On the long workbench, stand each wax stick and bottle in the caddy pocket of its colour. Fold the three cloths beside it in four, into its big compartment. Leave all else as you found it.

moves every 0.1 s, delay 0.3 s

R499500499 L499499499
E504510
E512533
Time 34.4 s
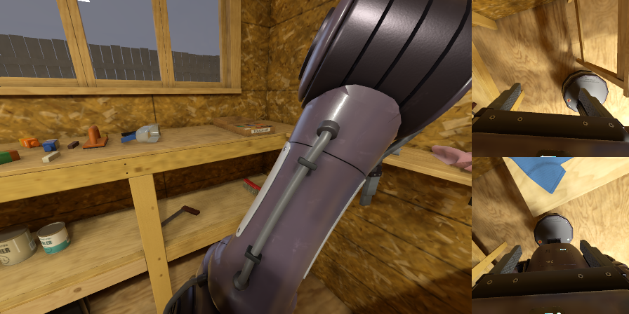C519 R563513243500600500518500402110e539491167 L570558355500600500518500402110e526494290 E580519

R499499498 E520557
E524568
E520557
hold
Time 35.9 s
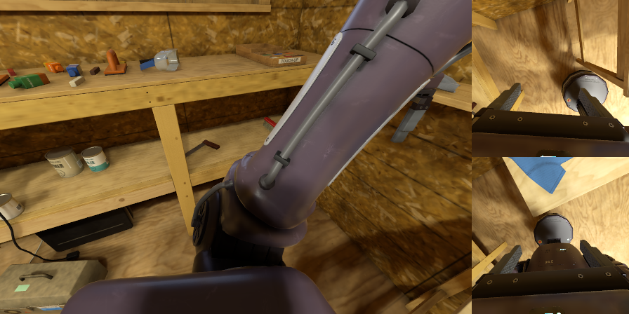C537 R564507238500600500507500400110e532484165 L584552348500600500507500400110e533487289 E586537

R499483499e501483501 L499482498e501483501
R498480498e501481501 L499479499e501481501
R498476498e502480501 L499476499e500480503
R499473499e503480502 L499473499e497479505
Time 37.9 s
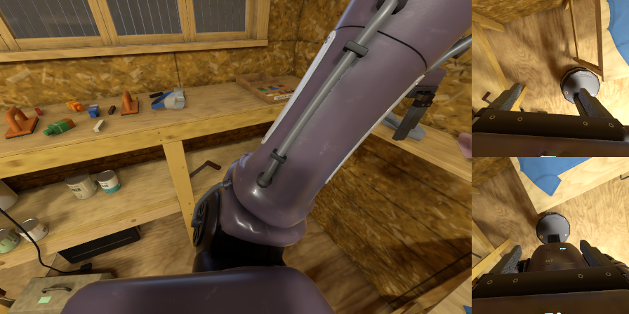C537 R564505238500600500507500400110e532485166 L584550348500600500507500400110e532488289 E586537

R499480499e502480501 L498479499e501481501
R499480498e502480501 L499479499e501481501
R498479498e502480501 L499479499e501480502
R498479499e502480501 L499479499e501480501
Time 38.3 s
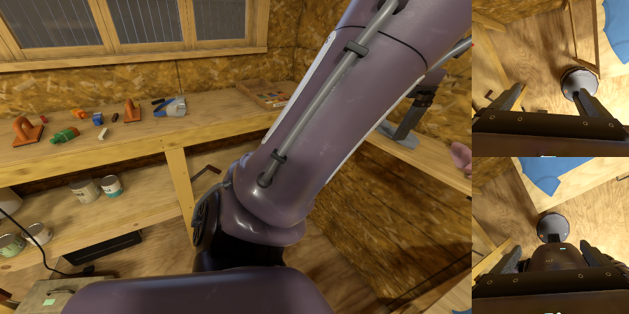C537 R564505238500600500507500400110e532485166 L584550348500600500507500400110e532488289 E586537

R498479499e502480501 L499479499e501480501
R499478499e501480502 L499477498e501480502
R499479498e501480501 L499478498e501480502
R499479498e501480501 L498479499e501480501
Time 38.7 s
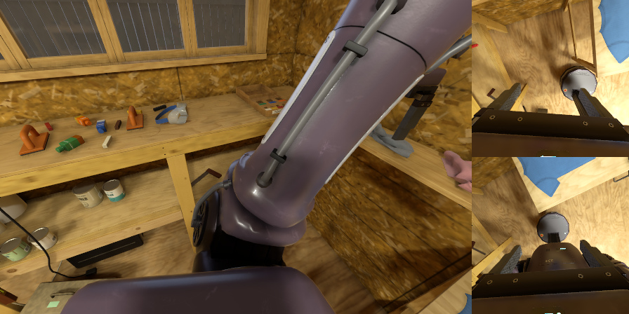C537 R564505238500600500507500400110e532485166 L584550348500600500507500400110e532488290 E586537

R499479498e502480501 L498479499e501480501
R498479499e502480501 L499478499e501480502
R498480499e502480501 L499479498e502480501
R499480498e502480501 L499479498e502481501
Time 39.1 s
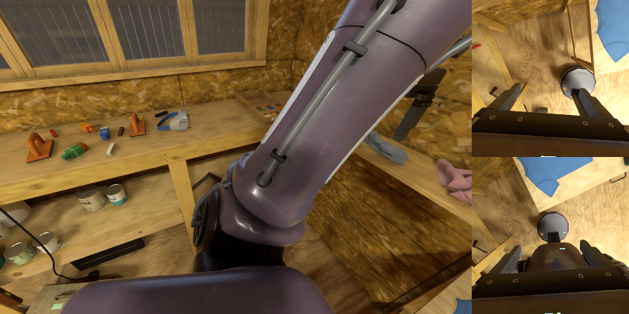C537 R564505238500600500507500400110e532485166 L583550348500600500507500400110e532488289 E586537

R499480498e502480501 L499480499e502481501
R499482498e501480501 L499482499e503481500
R498485499e499480500 L498485498e505482498
R498488499e500485501 L498488498e504487499
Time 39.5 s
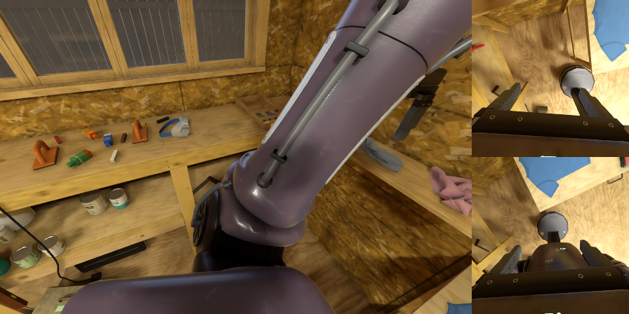C537 R564505238500600500507500400110e532485165 L584550348500600500507500400110e532488289 E586537

R499492498e501492501 L499491499e502493501
R499496498e502497501 L499495499e500497502
hold
hold
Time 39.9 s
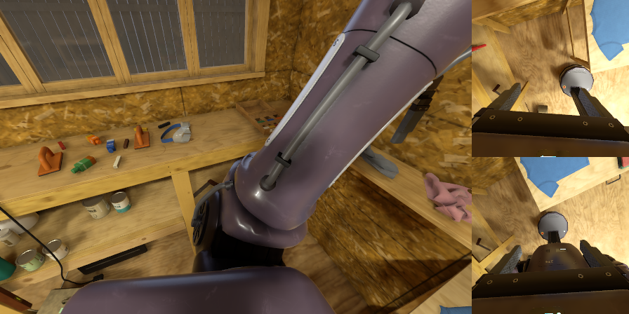C537 R564507238500600500507500400110e531484165 L583552348500600499507499400110e533488288 E586537

hold
B500500502
B500500506
B500500511
B500500517
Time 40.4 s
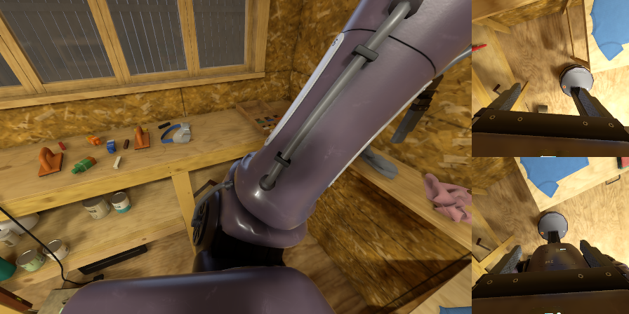C537 R564507238500600500507500400110e531484165 L583552348500600500507500400110e533487288 E586537

B500500523
B500500528
B500500533
B500500539
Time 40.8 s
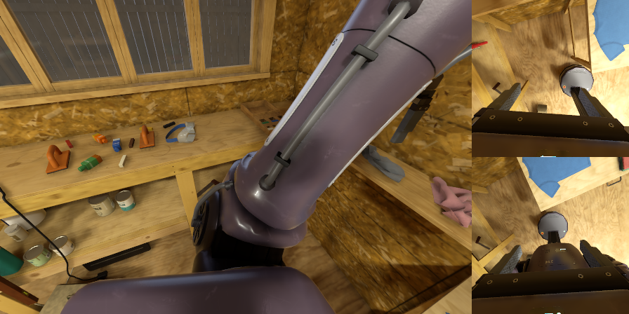C537 R564507238500600500507500400110e531484166 L583552348500600500507500400110e533487289 E586537

B500500544
B500500548
B500500552
B500500557
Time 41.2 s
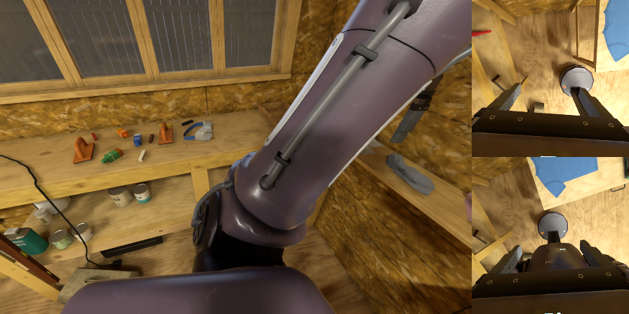C537 R564507238500600500507500400110e531484165 L583552348500600500507500400110e533487288 E586537

B500500561
B500500564
B500500568
B500500571
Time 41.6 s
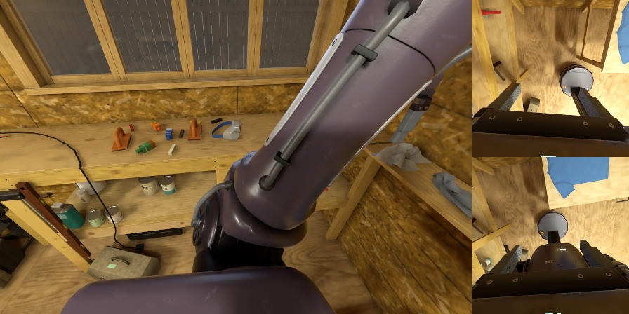C537 R564507238500600500507500400110e531484165 L583552348500600500507500400110e533487288 E586537

B500500574
B500500577
B500500579
B500500580
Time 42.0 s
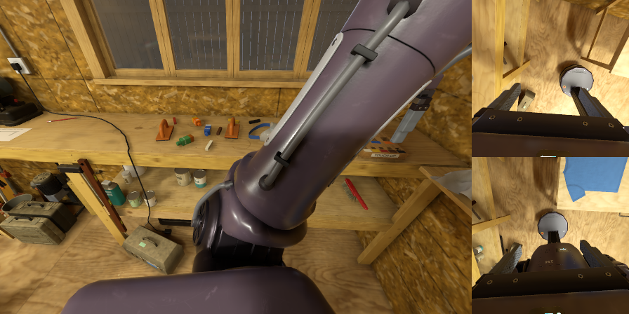C537 R564507238500600500507500400110e531484165 L583552348500600499507499400110e533487288 E586537

B500500581
B500500582
B500500583
B500500583
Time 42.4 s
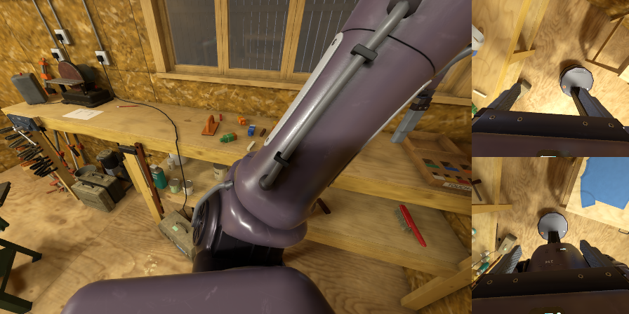C537 R564507238500600500507500400110e533484167 L583552348500600499507499400110e531487290 E586537

B500500584
B500500583
B500500582
B500500580
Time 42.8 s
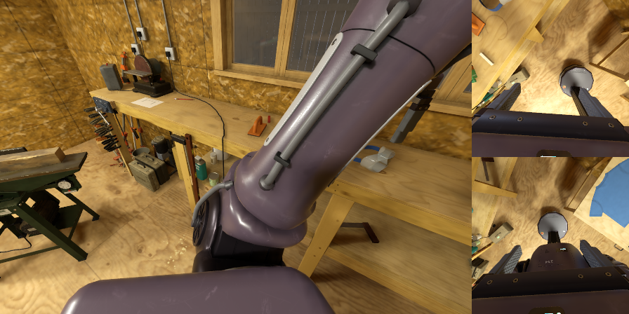C537 R564507238500600500507500400110e531484165 L583552348500600499507499400110e533487288 E586537

B500500578
B500500577
B500500575
B500500572
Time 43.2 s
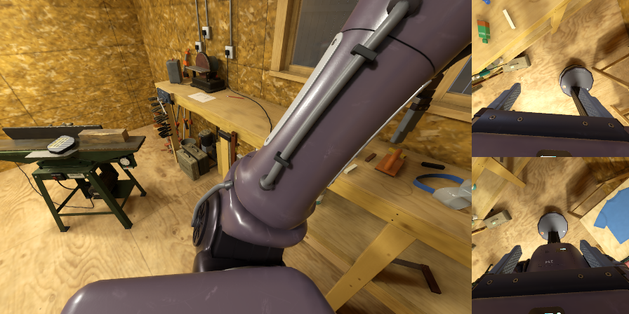C537 R564507238500600500507500400110e531484165 L583552348500600499507499400110e533487288 E586537

B500500568
B500500565
B500500561
B500500557
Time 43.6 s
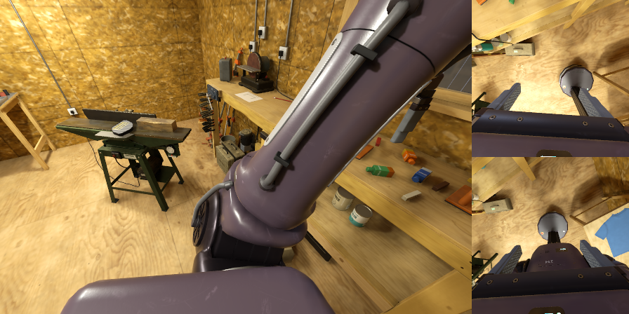C537 R564507238500600500507500400110e531484165 L583552348500600499507499400110e533487288 E586537

B500500553
B500500549
B500500544
B500500539
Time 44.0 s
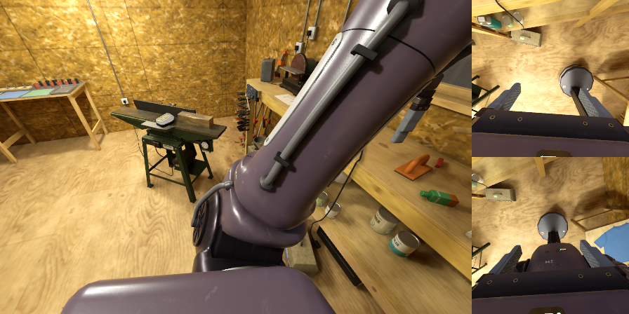C537 R564507238500600500507500400110e531484165 L583552348500600499507499400110e533487288 E586537

B500500534
B500500529
B500500523
B500500517
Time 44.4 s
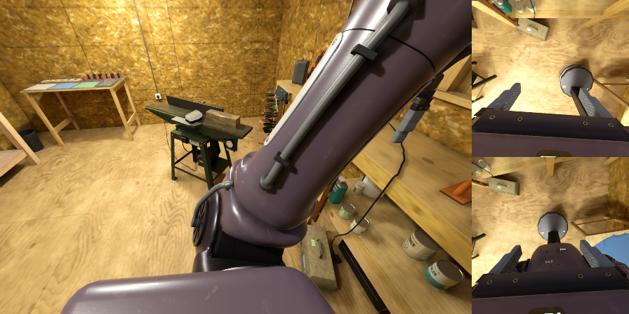C537 R564507238500600500507500400110e531484165 L583552348500600499507499400110e533487288 E586537

B500500512
B500500507
B501500502
B504498500
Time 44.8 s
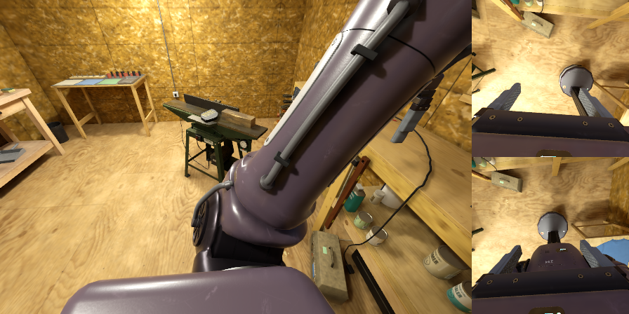C537 R564507238500600500507500400110e531484165 L584552348500600499507499400110e533487288 E586537

B509496500
B515494500
B521491500
B526489500
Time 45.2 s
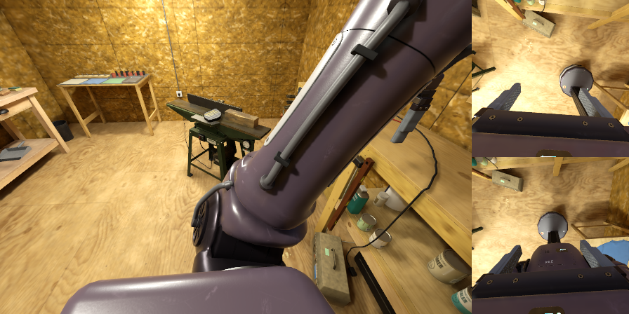C537 R564507238500600500507500400110e532484165 L584552348500600499507499400110e533487288 E586537

B530487500
B533486500
B537484500
B541483500
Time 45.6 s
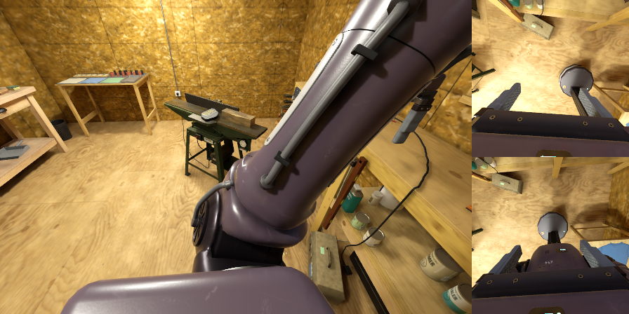C537 R565507238500600500507500400110e532484165 L584552348500600500507499400110e534487288 E586537

B544481500
B546480501
B549479501
B550479500
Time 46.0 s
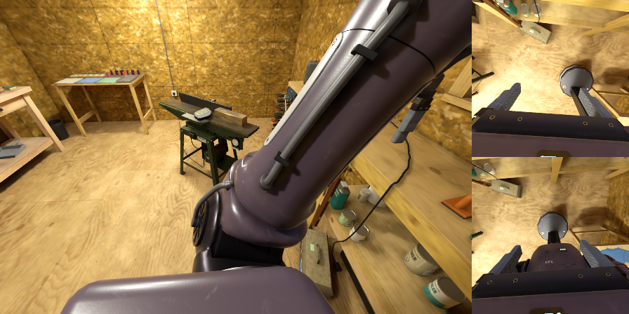C537 R564507238500600500507500400110e532484165 L584552348500600500507499400110e534487288 E586537

B551478500
B552478500
B552478500
B551479500
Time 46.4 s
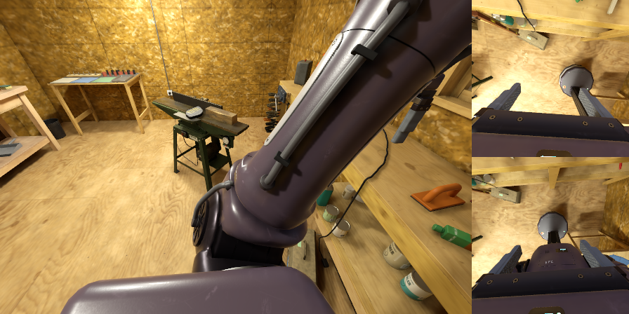C537 R564507238500600500507500400110e531484165 L584552348500600500507500400110e533487288 E586537

B550479501
B549479501
B547480500
B544481500
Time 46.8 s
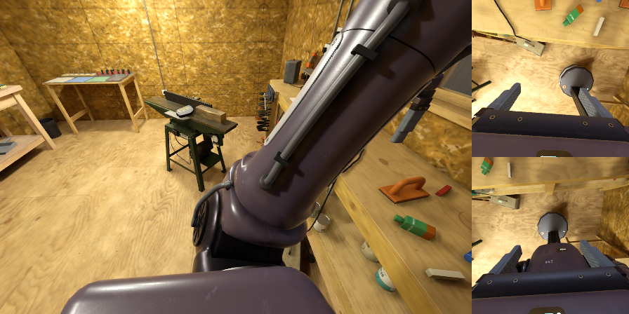C537 R564507238500600500507500400110e531484165 L583552348500600500507500400110e533487288 E586537

B540483500
B537484500
B533486500
B529487500
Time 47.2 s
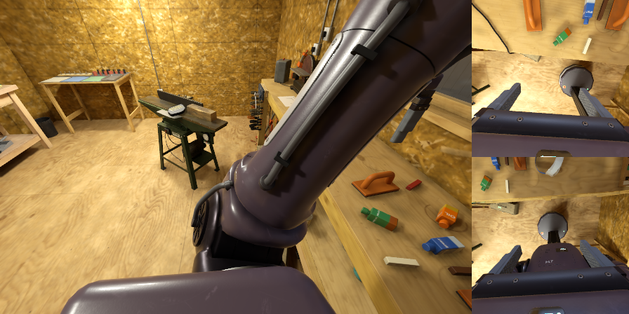C537 R564507238500600500507500400110e531484165 L583552348500600500507500400110e532487288 E586537

B525489500
B520492500
B515494500
B510496500
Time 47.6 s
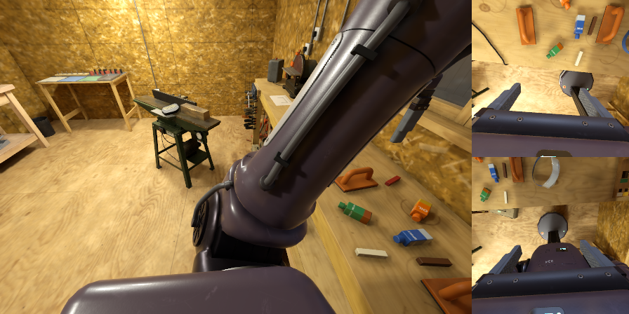C537 R563507238500600500507500400110e530484165 L583552348500600500507500400110e532487288 E586537

B505498501
hold
hold
hold
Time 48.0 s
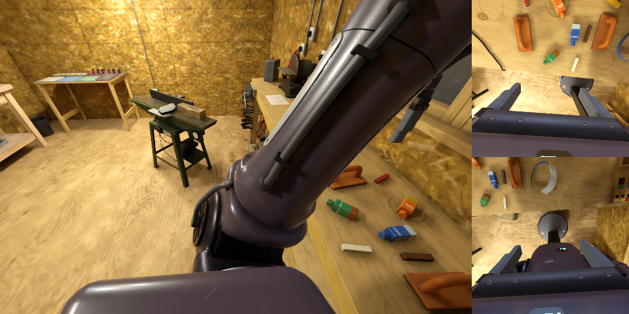C537 R563507238500600500507500400110e530484165 L583552348500600500507500400110e532487288 E586537

hold
hold
R500500498 E497500
E482501
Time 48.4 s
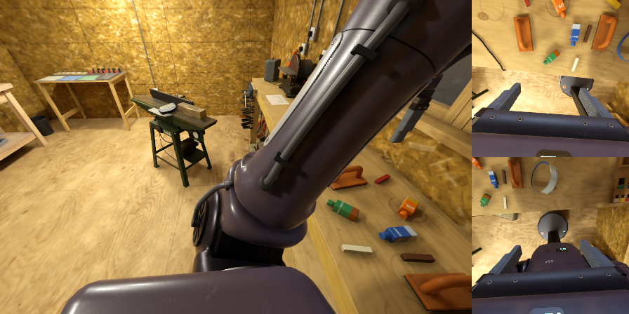C537 R564507238500600500507500400110e531484165 L583552348500600500507499400110e533487288 E586537

E457503
E426505
E396507
E371509
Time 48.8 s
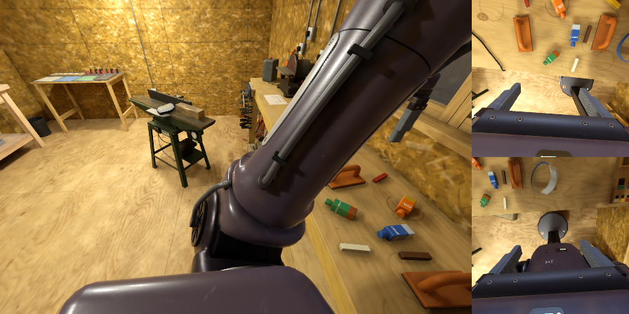C537 R564507239500600500509500400110e532484166 L581552350500600500509500400110e531487289 E585537

E354510
E345511
E345511
E354510
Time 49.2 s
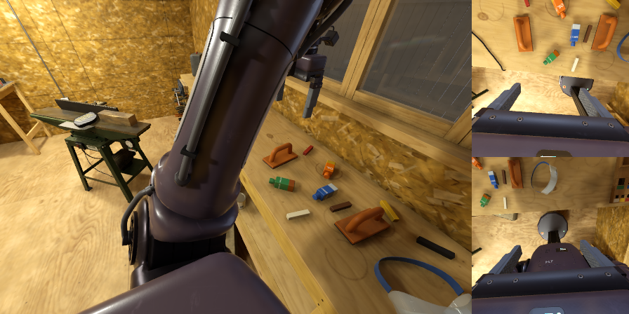C539 R555506263500600500547500412110e555483184 L528551372500600500547499412110e506487297 E562539

E372508
E397507
E428505
E459503
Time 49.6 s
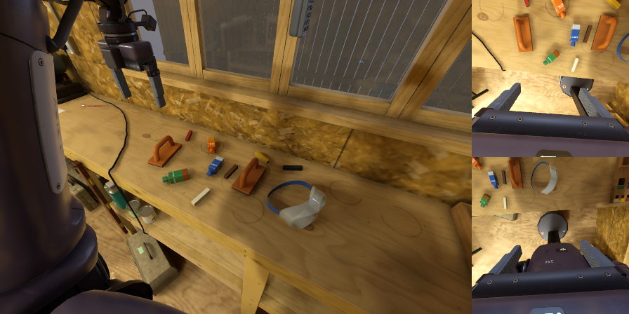C541 R522505290500600500592500461110e572482228 L432550358500600500592500461110e463486285 E523542

hold
hold
hold
hold
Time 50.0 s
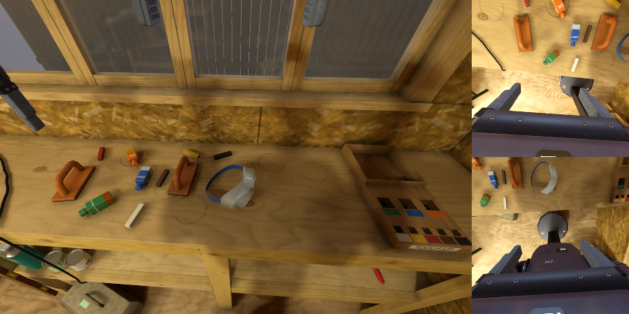C543 R499505294500600500600500497110e568482255 L391550324500600500600500498110e446485268 E501543

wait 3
L501496498
Re499493499 L501492498e499494501
R502500498e499486497 L501488498e500488503
R502501498e499483495 L502485498e500486503
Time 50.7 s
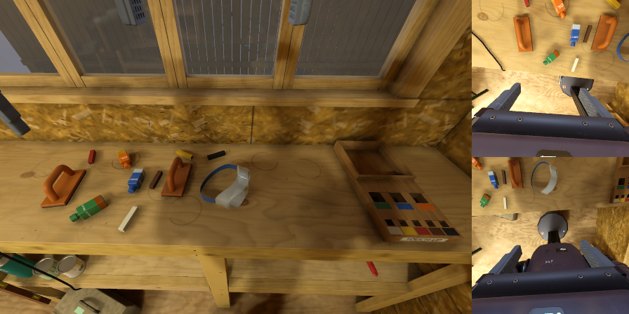C543 R497505294500600500600500500110e567482256 L388550322500600500600500500110e445485267 E500543

Re497482494 L502484499e499484502
Re495479494 L501482499e498482502
Re493478493 L501481498e498482502
Re492480495 L501481499e499483502
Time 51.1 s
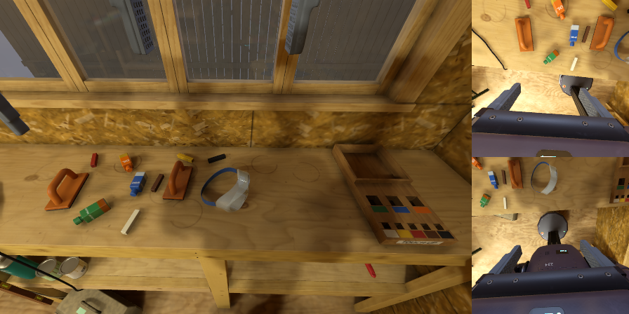C543 R498511294500600500600500500110e568482255 L389549321500600500600500500110e445486267 E500543

R501499498e492482499 L501482499e499484501
R501499499e492485502 L502484499e499486501
Re493488503 L502488498e499489501
R502499499 L502491499e499493501
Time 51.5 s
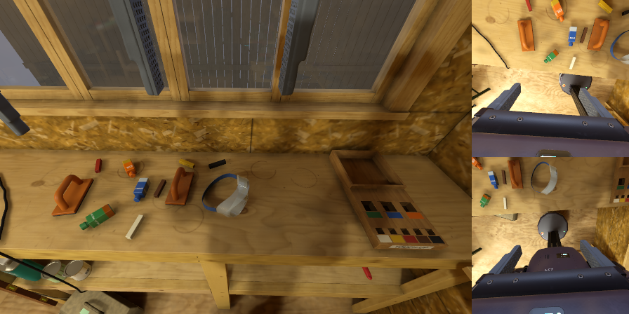C543 R497519294500600500600500500110e565481251 L388550322500600500600500500110e445486267 E500543

R502499498 Le498497501
L501498498
hold
hold
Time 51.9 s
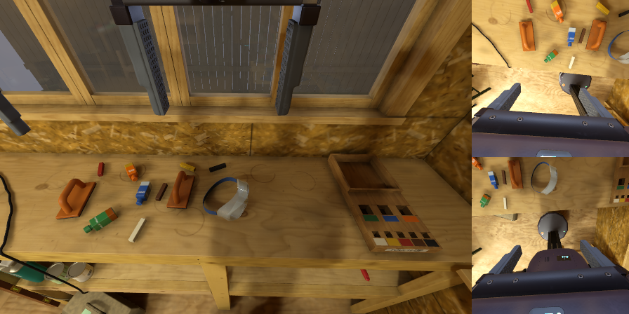C543 R498523294500600500600500500110e562480251 L389550322500600500600500500110e445485267 E500543

hold
R500500498499501501500
R498501497498501501500
R495503496495503502500
R492504494493505504500
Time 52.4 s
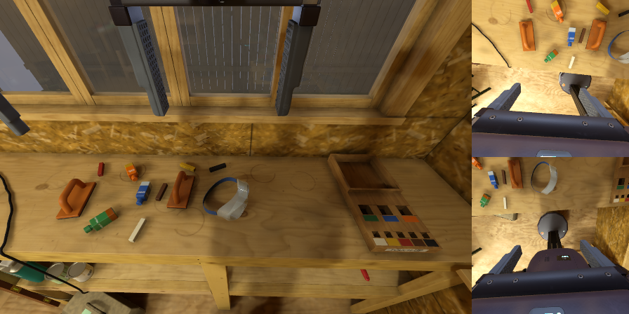C543 R497523294500600500600500500110e562480250 L388550322500600500600500500110e445485267 E500543

R488506493490506505500
R485506491488507506500
R484506491487508507500
R483506491486508507500
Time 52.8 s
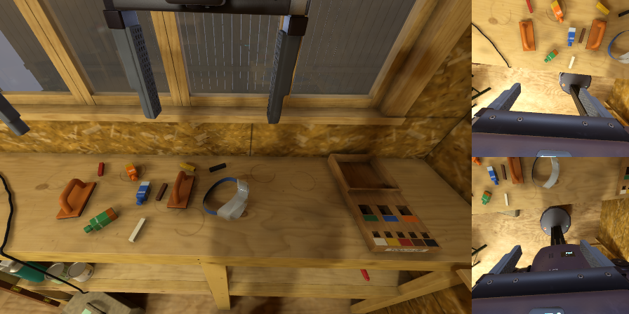C543 R495525293497600493600503495110e563481254 L388550322500600500600500500110e445485267 E500543

R482505491485509507500
R482504492485509506500
R483502493486509506500
R484501493486509506500
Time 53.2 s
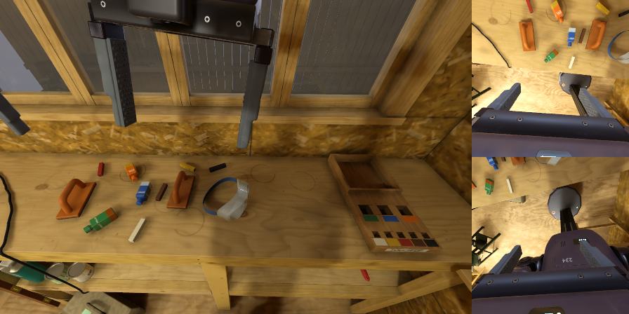C543 R487528289485595474598510482110e566484263 L388550321500600500600500500110e445485267 E500543

R485501494485509505500
R485500495485509505500
R485499496485509504500
R486499498485510504500
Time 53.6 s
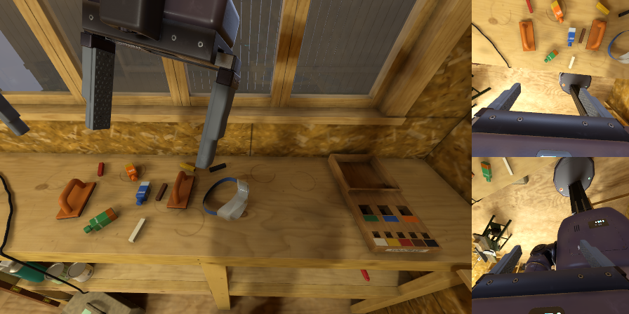C543 R478529287472585456593513465110e567488271 L388550321501600500600499500110e445485266 E500543

R487498499485510504500
R488497499485509504500
R489497500484509503500
R490497502484509502500
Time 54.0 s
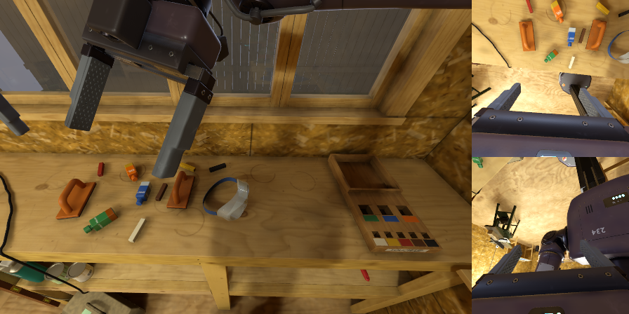C543 R471529286460571442586508450110e569494279 L388550321500600500600500500110e445485266 E500543

R490497503484509502500
R491497504484509502500
R493498505484509502500
R494497506485508502500
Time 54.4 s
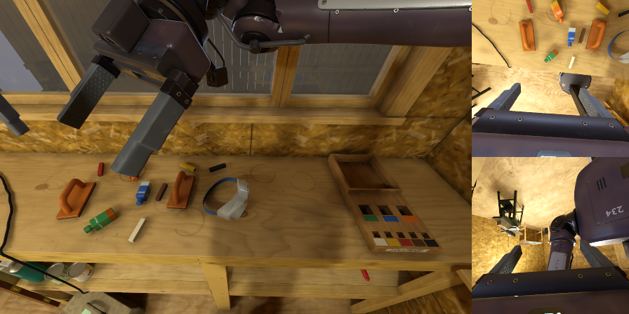C543 R465528287448554434578497437110e571501287 L388550321500600500600500500110e445485266 E500543

R495497507485508501500
R496498508484508501500e504517512
R498499509483508501500e504517511
R499499510484507501500
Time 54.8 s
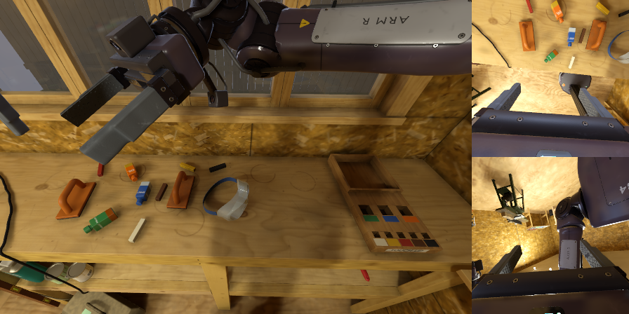C543 R461527290438536430569483430110e574508292 L388550321501600500600499500110e445485266 E500543

R500499506491504500500
hold
hold
hold
